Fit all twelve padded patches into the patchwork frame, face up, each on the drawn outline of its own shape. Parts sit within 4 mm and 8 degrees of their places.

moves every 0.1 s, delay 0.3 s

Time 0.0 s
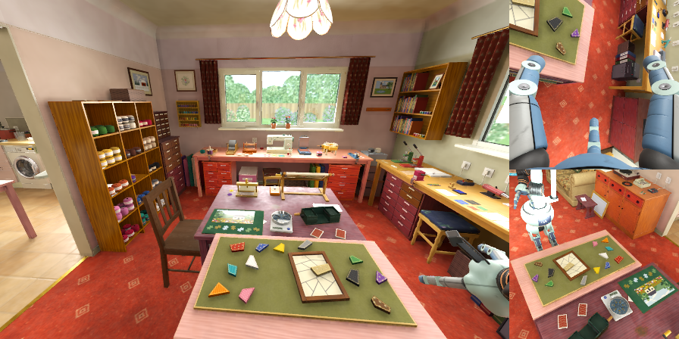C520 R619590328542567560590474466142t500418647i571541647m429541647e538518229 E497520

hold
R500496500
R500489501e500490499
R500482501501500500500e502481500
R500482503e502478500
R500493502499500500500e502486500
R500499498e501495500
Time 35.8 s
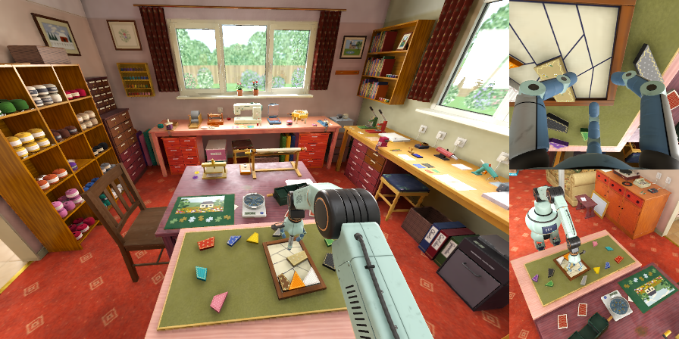C530 R544680404498600505528496596057t500463647i532518647m468518646e549571331 E494530

R491517521502503501500
R496515510
R498510504
R500504502
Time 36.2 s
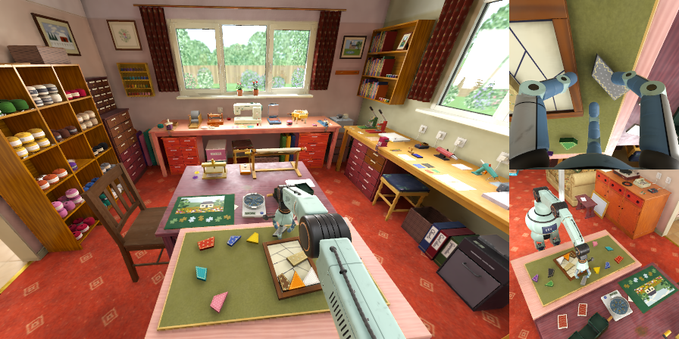C530 R536685423499600506536495593057t500464647i532518647m468518646e545597337 E494530

hold
hold
hold
R499500500t500511500i491495500m509495500
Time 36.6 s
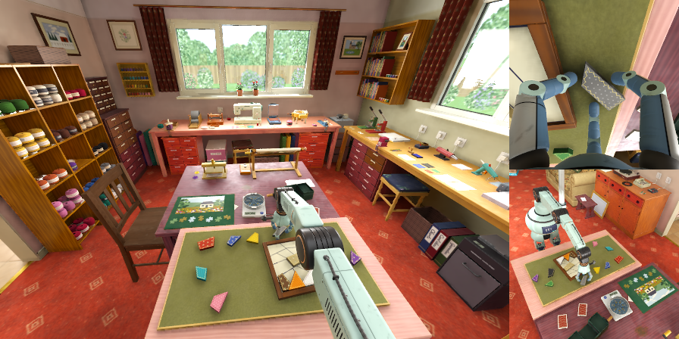C530 R535690426499600508538494592057t500464647i532518647m468518646e544607337 E494530

R499500499t500512500i490494500m510494500
R499500499t500504500i496498500m504498500
Rt500503499i494497498m505497499
Ri495497498
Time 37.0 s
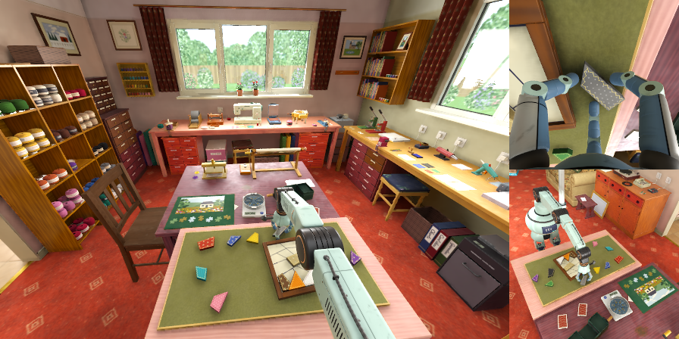C530 R535690426498600508537493592053t500466647i530517647m470517646e544607337 E494530

Rt500504499
hold
R500499500m504499499
R501493498500502500500
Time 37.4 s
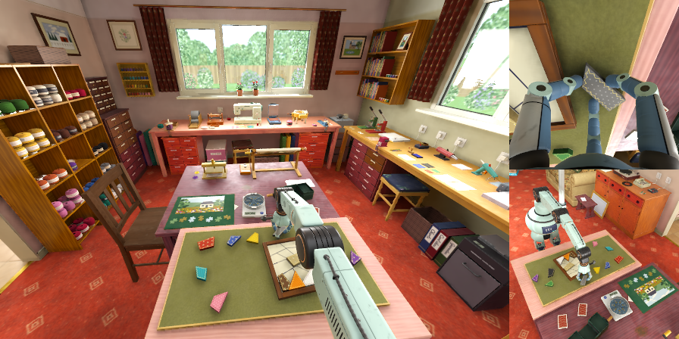C530 R535690426498600508537493592039t500473646i524514646m476513646e544606337 E494530

R502487496500505500500
R504484492500510500500
R506486487499514500500
R507487484499516500500
R507490483500517500500
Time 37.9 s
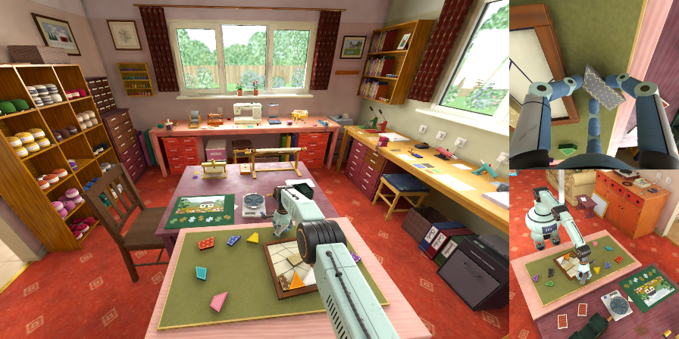C530 R535686425499600508542493590039t500473646i524514646m476514646e544601337 E494530

R507492484500517500500
R507493484499517500500
R508495484499517500500
R508496484500517499500
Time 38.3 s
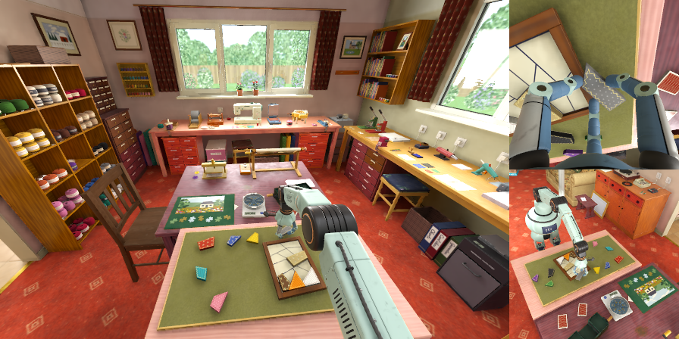C530 R538681419500600508561494579039t500473646i524514646m476514646e545585335 E494530

R507499485500517499500
R506502486500516500500
R505506489500511500500
R504509493500507500500
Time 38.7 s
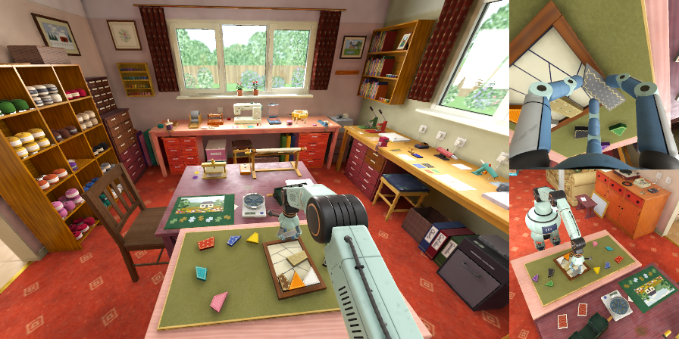C530 R542679411503600507581493558039t500473646i524514646m476514646e546575332 E494530

R502508497
R500506499499501500500
hold
R500501500500500500500
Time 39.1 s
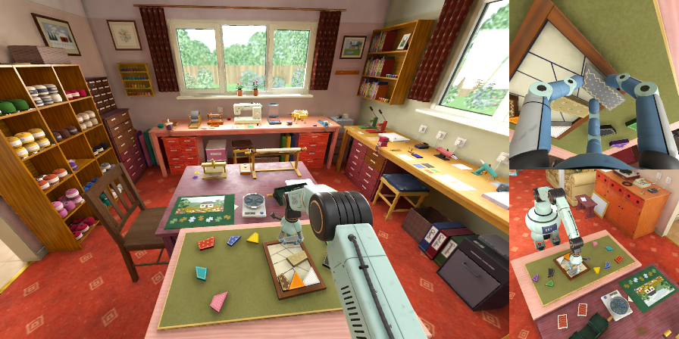C530 R544682407504600507589493545039t500473646i524514646m476514646e547572331 E494530

hold
hold
R499501500500501499500
R499503500
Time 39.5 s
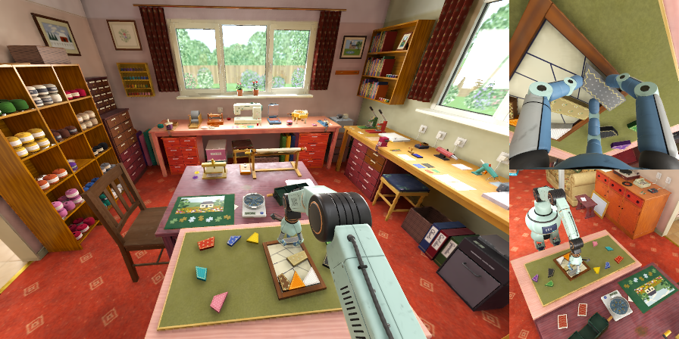C530 R544683407504600506589494544039t500473646i524514646m476514646e547573331 E494530

R499506500
R500507500499500500500
R500508500
R500507501
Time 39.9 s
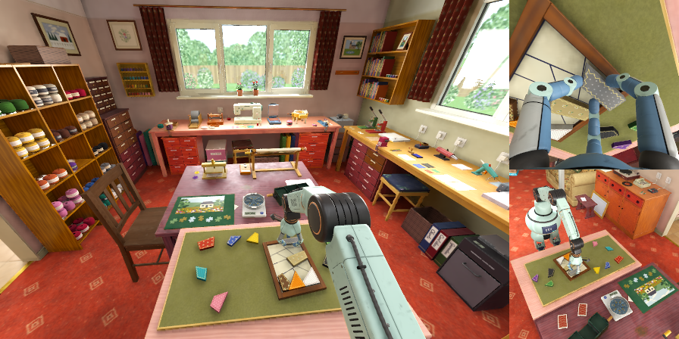C530 R544684407505600506590493544039t500473646i524514646m476514646e547573331 E494530

R500504501
R500502500
hold
hold
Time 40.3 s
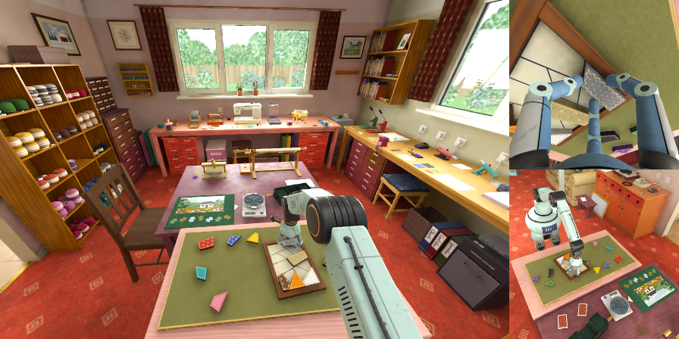C530 R543687407505600505590493544039t500473646i524514646m476514646e546576332 E494530

Ri495499499
hold
Rt500502499i496499499m503499499
Rt500501500i499499500m501500500
Rt500499500i501500500m499501500
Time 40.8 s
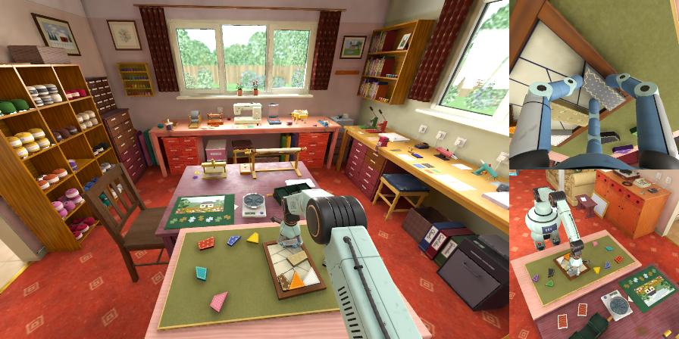C530 R543687407505600506590493544039t500473646i524514646m476514646e546576332 E494530

Rt500496500i503501500m497502500
Rt500494500i505502500m496502500
Rt500493500i505503500m495503500
hold
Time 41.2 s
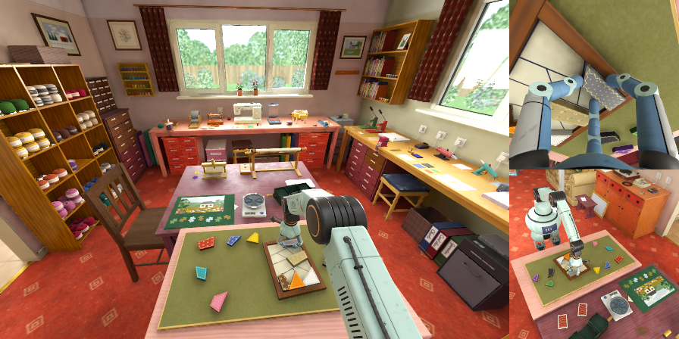C530 R543687407505600506590493544040t500473646i525515647m475514647e546576332 E494530

Ri502501500m498501500
R500499500
R498493500502502500500
R495487501504504501500
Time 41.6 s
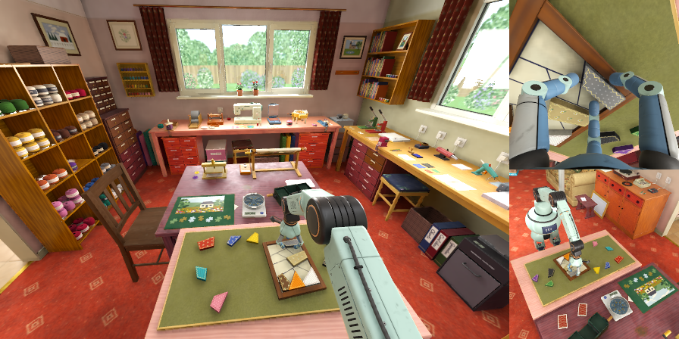C530 R543687407505600506590493544053t500466646i530517647m470517647e546576332 E494530

R491486502507508502500
R487490502510511503500
R484492503512513504500
R484495503511514505500
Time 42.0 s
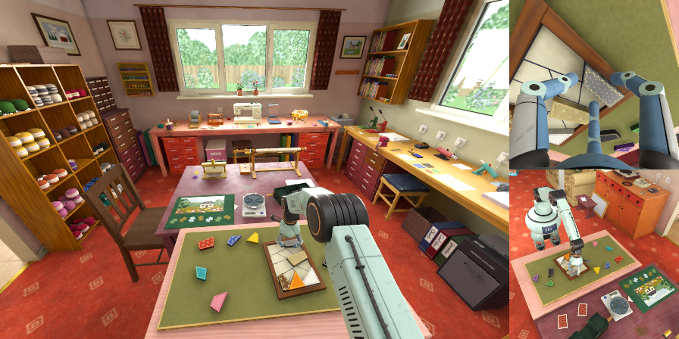C530 R542684407504600509591493541054t500465646i530518647m470517647e546573331 E494530

R483496503510515506500
R482497503508515507500
R481498503507516507500
R481498504505516508500
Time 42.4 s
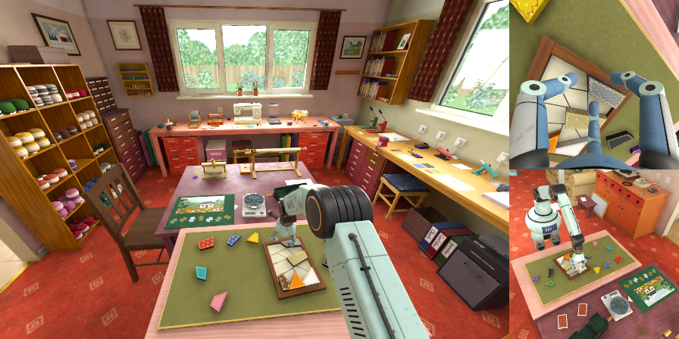C530 R536681409502597524597493521054t500465646i530518647m470517647e544566327 E494530

R481499505502516508500
R481500505500516508500
R480501505500517508500
R479501505499517508500
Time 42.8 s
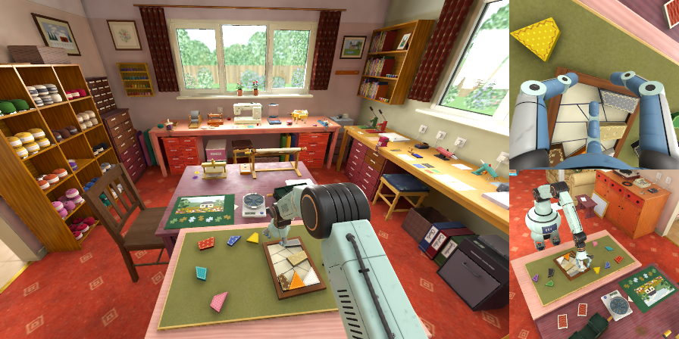C530 R529680410499594533600501500054t500465646i530518647m470517647e540563326 E494530

R480502505497517507500
R480503505495517507500
R481503506493516506500
R482504506492515504500
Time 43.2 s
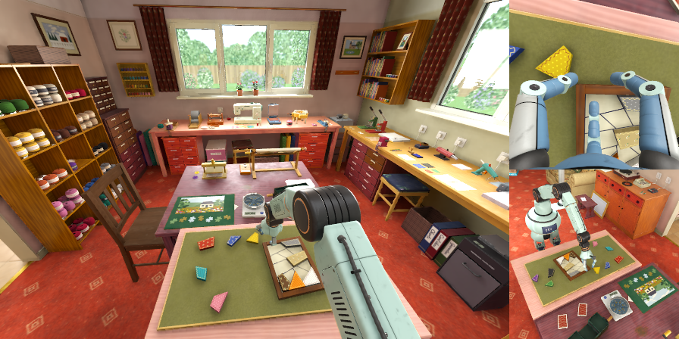C530 R519680413495594534595515472054t500465646i530518647m470517647e536566326 E494530

R483504505490515503500
R483506505488515502500
R484508506488514500500
R485510505488512499500
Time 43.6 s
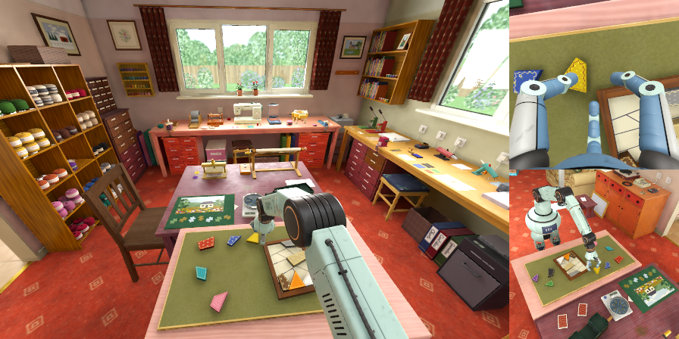C530 R511681415495596526583518448054t500465646i530518647m470517647e532573329 E494530

R489513503491509499500
R493516502495505499500
R497511501498502500500
R500506501
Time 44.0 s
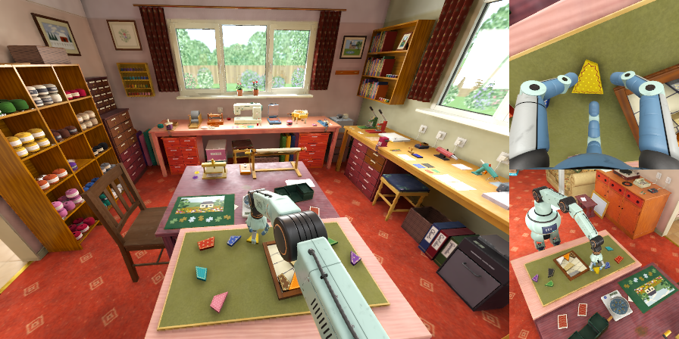C530 R504684417498600509570508429054t500465646i530518647m470517647e528593333 E494530

hold
hold
hold
hold
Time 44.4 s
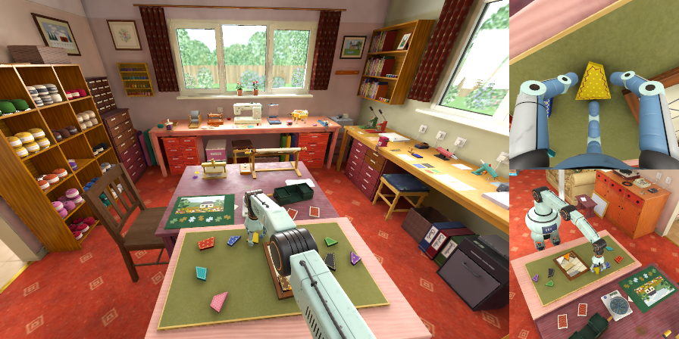C530 R502689417499600503566503425054t500465646i530518647m470517647e527606334 E494530

Rt500510500i495497500m505498500
hold
Rt500505500i495497500m505497500
Rt500502500i495497500m504497500
Rt500502499i497498499m503498499
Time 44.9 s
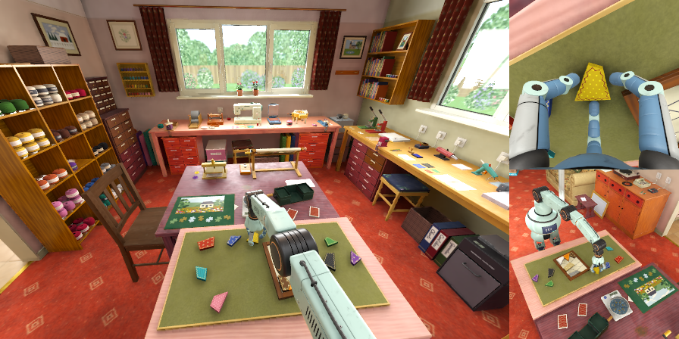C530 R502689417499600504566504425047t500470647i528516647m472516647e527606334 E494530

Rt500504499i496498498m504498498
R501496499500499500500
R503488496501498500500
R509483491502494500500
R518482483503488500500
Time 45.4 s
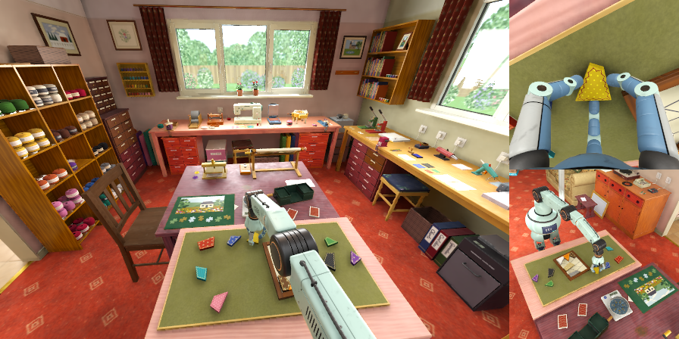C530 R502689417499600504566504425041t500473646i525514647m474515647e527606334 E494530

R525485478503485500500
R528487476503484500500
R528491475503483499500
R527493475502483499500
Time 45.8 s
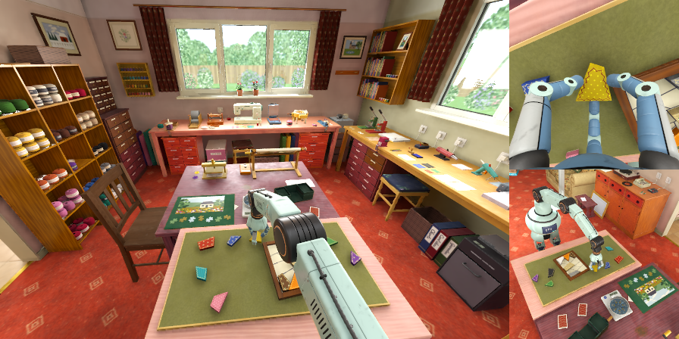C530 R506683413498600507574506433041t500474646i525514646m474515646e529587332 E494530

R528494474501483499500
R528495475501483498500
R528496476500483498500
R527496476500483498500
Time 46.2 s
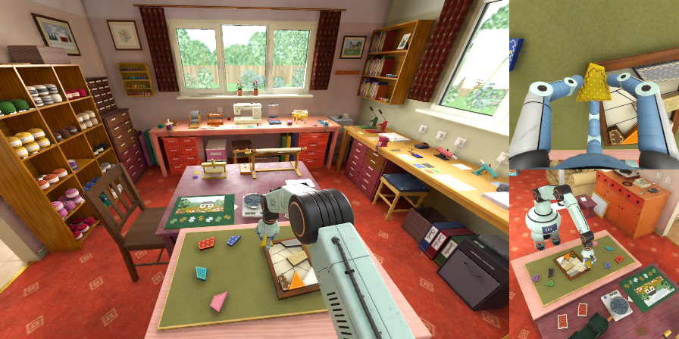C530 R518679403496599511588508454041t500474646i525514646m474515646e536567327 E494530

R527497476500483498500
R528498476499482498500
R528500476498482497500
R527501477497483498500
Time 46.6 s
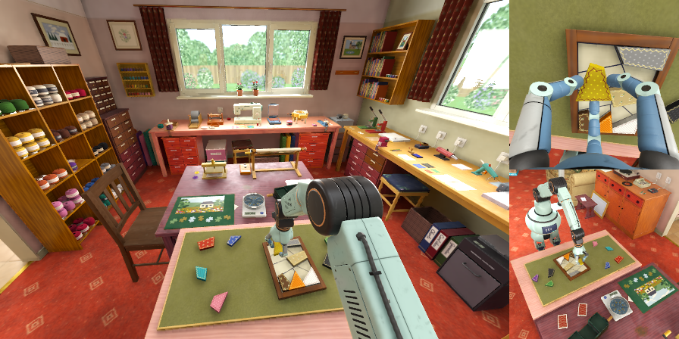C530 R530677392496599512597507478041t500474646i525514646m474515646e543556322 E494530

R526502477496483498500m503497499
R526505478495484498500
R522509482495487499500
R514514488496491500500
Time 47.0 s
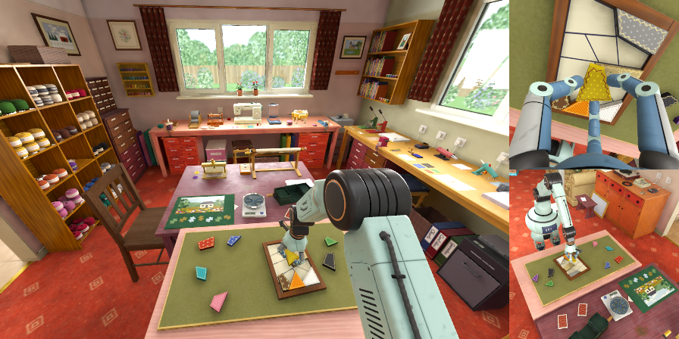C530 R543677381496600509600503505041t500474646i525514646m474515646e549550318 E494530

R506513494
R502508498499499499500
R500503500
R500501501500500500500
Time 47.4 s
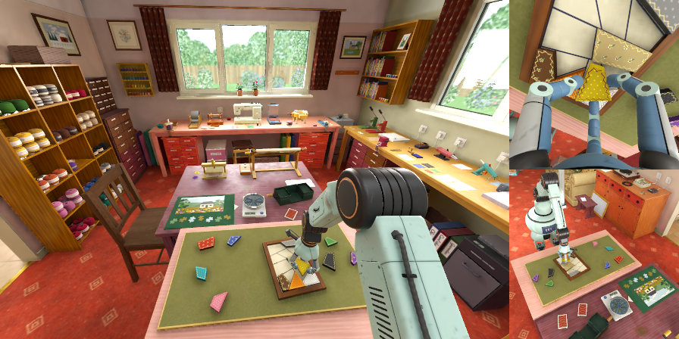C530 R552681373496600502597503524041t500474647i525515646m474515646e553550318 E494530

hold
R500500500i498497499
hold
R499501500499499501500
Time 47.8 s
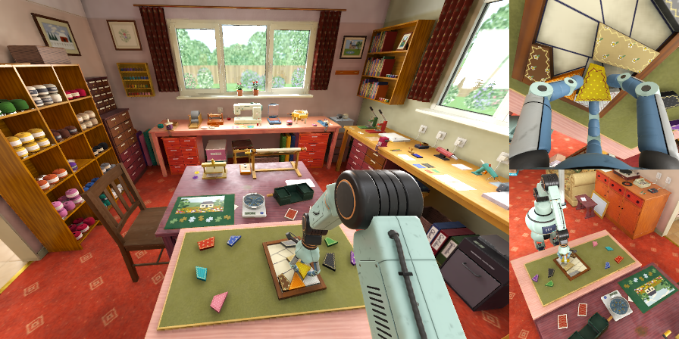C530 R552683373497600501597503525041t500474647i525515646m474515646e554552319 E494530

R498502500498498503500
R498503500498498503500
R499503500
R500503500
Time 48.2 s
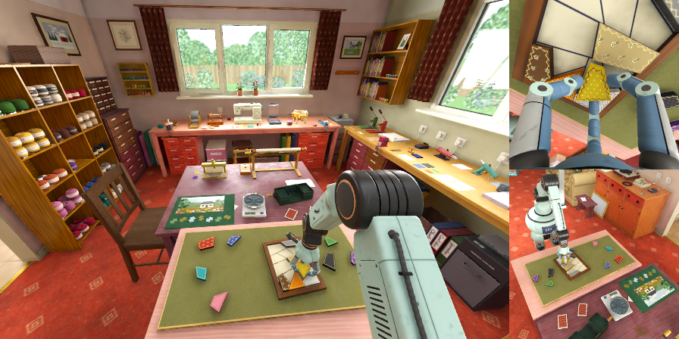C530 R552683373496600501597503526041t500474647i526514646m474515646e554552320 E494530

R500503500
R500502500
R500502500
hold
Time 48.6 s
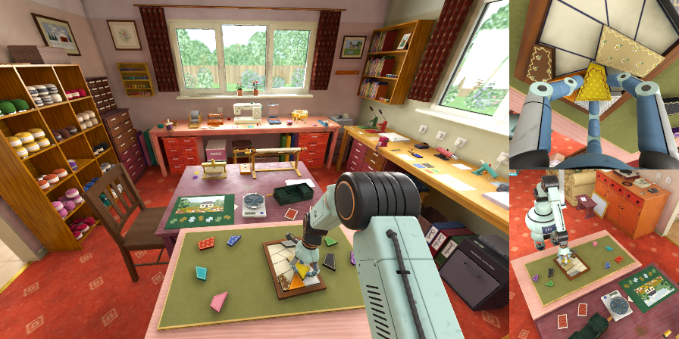C530 R551684373494600499596506528041t500474647i526514646m474515646e554553321 E494530

hold
hold
Rt500502500i498499500m502499500
Rt500501500i499500500m501500500
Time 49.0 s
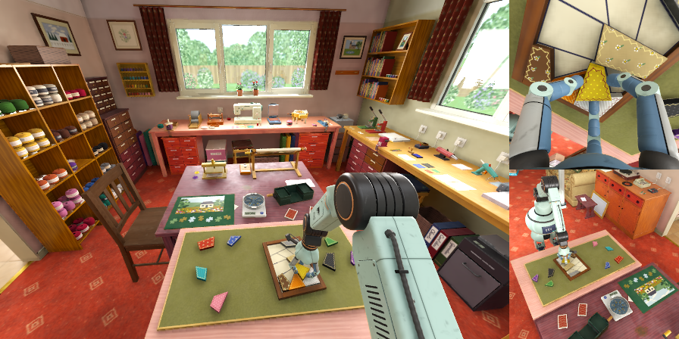C530 R551685373494600499596506527041t500473647i526514646m474515646e554554321 E494530

Rt500498500i502501500m498501500
Rt500496500i503502500m496502500
hold
Rt500496500i501500500m499500500
Ri500500499m501499500
Ri500501500
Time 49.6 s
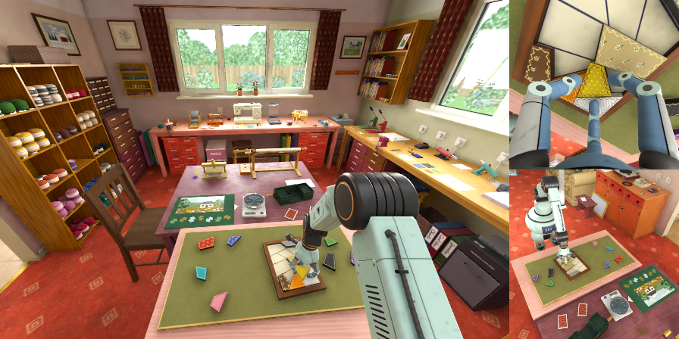C530 R551685373494600499596506527047t500470647i528515647m471516647e554554321 E494530

R502496502501501500500i500501500m501500500
R505489504
R513485512502503500500
R525487522505506499500
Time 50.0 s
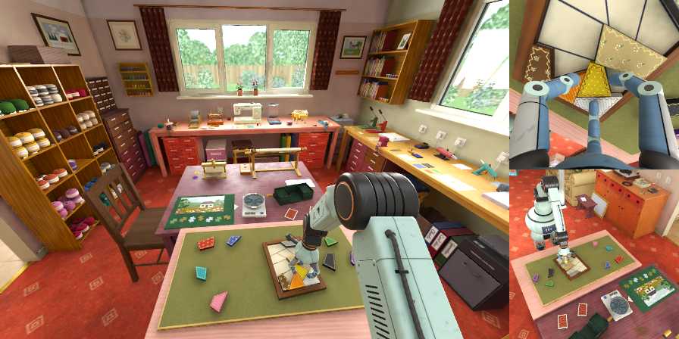C530 R551685373494600499596506527049t500467647i528516646m472516647e554554321 E494530

R533491529505507498500
R537495533504507498500
R539499535503508498500
R538501535501508498500
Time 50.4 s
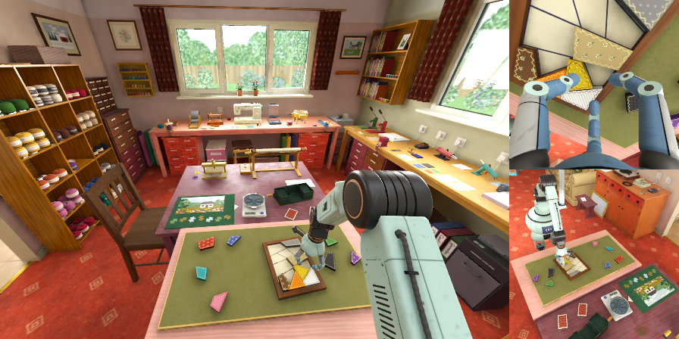C530 R560679380495600505598504521049t500467647i528516646m472516647e557552320 E494530

R538503535500508498500
R537506534499508499500
R537510534497508499500
R536514534496507499500
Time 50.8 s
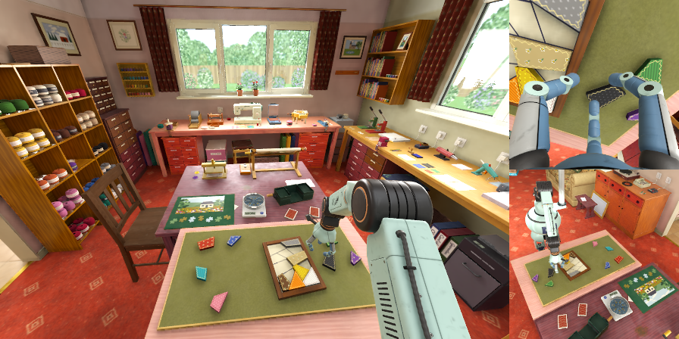C530 R576679395498600507600501510049t500467647i528516646m472516647e565560324 E494530

R528517527497506499500
R517519516498504499500
R507515507
R502509503
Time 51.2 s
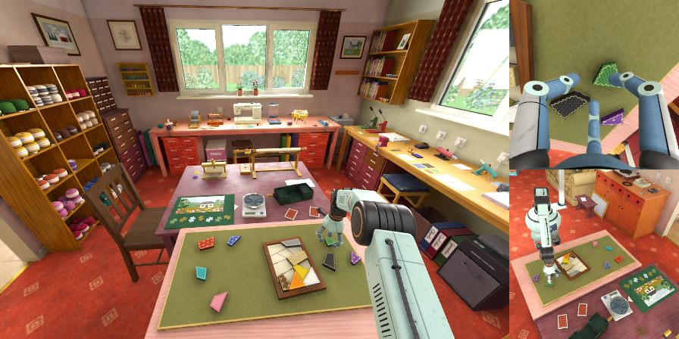C530 R592684409499600502600501498049t500467647i528516646m472516647e573580332 E494530

R500503502
R500501501
hold
R500500500
